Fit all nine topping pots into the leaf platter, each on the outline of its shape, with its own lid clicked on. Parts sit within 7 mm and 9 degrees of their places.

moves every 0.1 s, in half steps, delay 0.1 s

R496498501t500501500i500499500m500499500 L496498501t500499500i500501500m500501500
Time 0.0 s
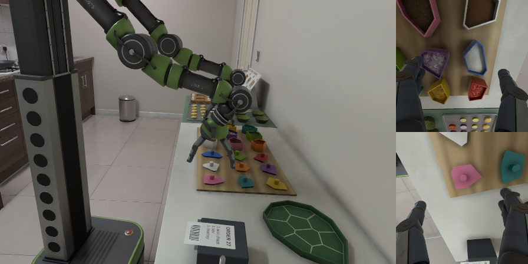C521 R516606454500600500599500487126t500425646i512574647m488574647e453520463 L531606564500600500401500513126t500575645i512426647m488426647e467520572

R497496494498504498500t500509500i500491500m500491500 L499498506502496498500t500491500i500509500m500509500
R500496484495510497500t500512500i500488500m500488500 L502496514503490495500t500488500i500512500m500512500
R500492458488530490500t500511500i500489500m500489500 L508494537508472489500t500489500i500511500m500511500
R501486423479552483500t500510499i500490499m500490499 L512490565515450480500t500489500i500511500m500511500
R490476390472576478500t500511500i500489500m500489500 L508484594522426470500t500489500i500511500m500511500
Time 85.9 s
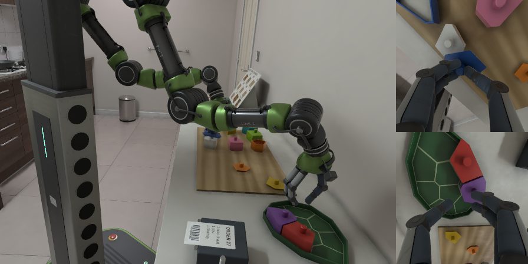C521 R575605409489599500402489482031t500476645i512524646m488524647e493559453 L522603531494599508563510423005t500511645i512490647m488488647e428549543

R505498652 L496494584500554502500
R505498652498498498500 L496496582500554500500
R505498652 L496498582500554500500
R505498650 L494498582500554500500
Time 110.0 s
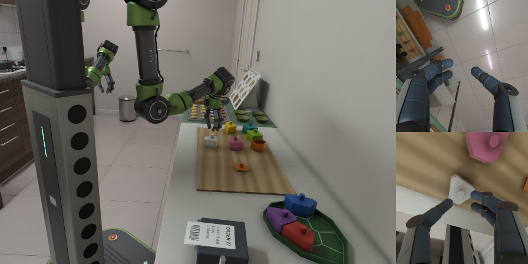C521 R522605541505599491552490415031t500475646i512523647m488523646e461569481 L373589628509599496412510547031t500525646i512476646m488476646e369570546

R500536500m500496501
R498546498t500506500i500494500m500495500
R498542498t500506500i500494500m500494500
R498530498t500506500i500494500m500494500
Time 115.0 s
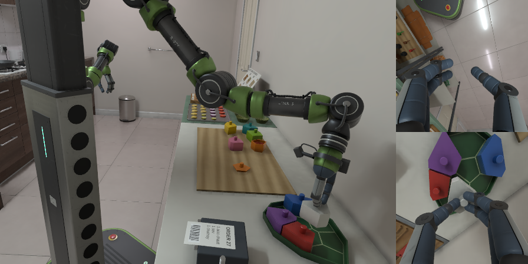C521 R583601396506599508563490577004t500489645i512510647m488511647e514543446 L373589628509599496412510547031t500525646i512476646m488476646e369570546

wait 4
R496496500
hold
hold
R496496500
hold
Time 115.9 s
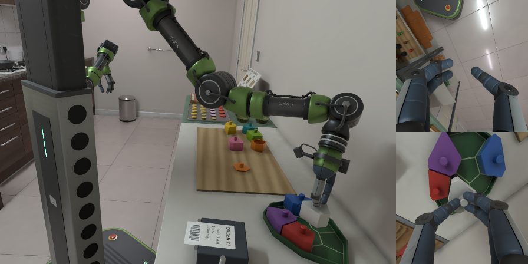C521 R583601396506599508563490577004t500489645i512510647m488511647e514543446 L373589628509599496412510547031t500525645i512476646m488476646e369570546

hold
R496506498
R496516498498498498500
R496526498
R496534500
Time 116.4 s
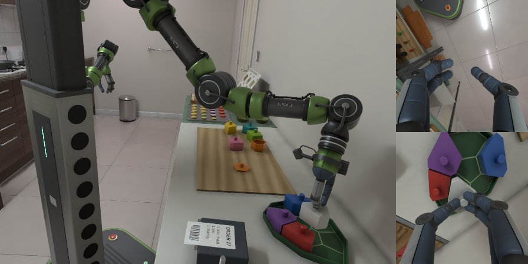C521 R583603396507600507562490578004t500489645i512510647m488511647e514543447 L373589628509599496412510547031t500525645i512476646m488476646e369570546

R496540500
R496544500
R496542500
R496538500
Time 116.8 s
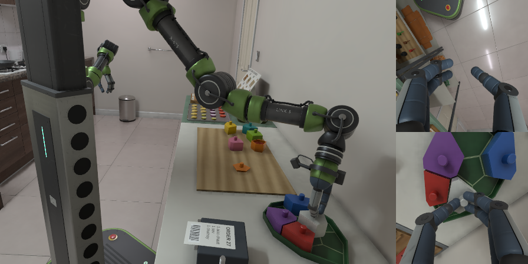C521 R582611396507600507562490578004t500489645i512510647m488511647e514543446 L373589628509599496412510547031t500525645i512476646m488476646e369570546

R498528500
R498518500
R498508500
hold
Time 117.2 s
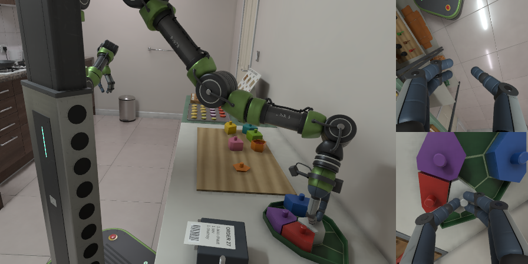C521 R583615396507600507562490578004t500489645i512510647m488511647e515542446 L373589628509599496412510547031t500525646i512476646m488476646e369570546

Rt500509496i500493497
hold
hold
R498502500t500505498i500496499m500496498
Rt500500501i500499500m500500501
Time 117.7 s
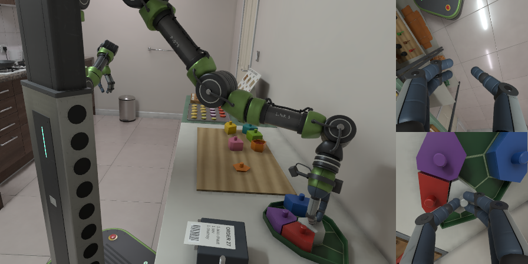C521 R583615396507600507562490578004t500489645i512510646m488511647e515542446 L373589628509599496412510547031t500525645i512476646m488476646e369570546

R496504500t500499500i500502500m500502500
R496502500t500497500i500503500m500503500
R496492502t500496500i500504500m500504500
R496476504500496500500t500492500i500508500m500509500
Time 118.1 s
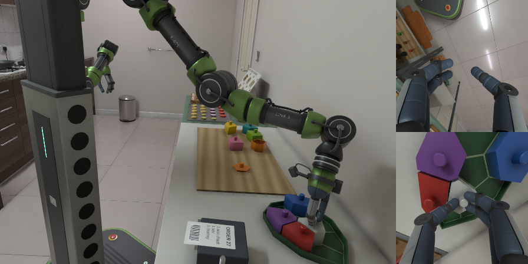C521 R582615396507600507562490578010t500486646i512513647m488513647e515542446 L373589628509599496412510547031t500525646i512476646m488476646e369570546

R492452518500486500500t500489500i500513500m500513500
R484436540500472500500i500509500m500509500
R470446580502448500500m500505500
R457464616502424500500m500501500
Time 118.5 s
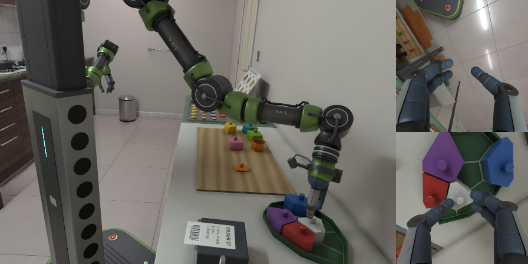C521 R581607402506599508551490586031t500476646i512523647m488524647e509549451 L373589628509599496412510547031t500525646i512476646m488476646e369570546

R445484644500406500500
R441494658500394500500m500499500
R439498664500390502500
R439498666500388502500
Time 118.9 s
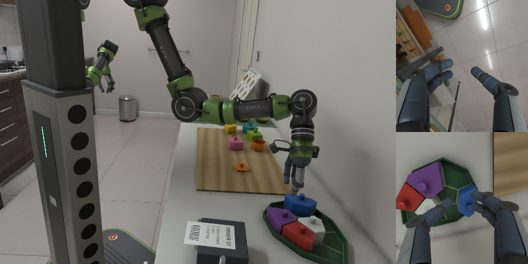C521 R572605427500600510497490599031t500475646i512524647m488524647e491562466 L373589628509599496412510547031t500525645i512476646m488476646e369570546

R439498668500388500500
R441498668502390500500
R441498668502390500500
R441500668502390500500
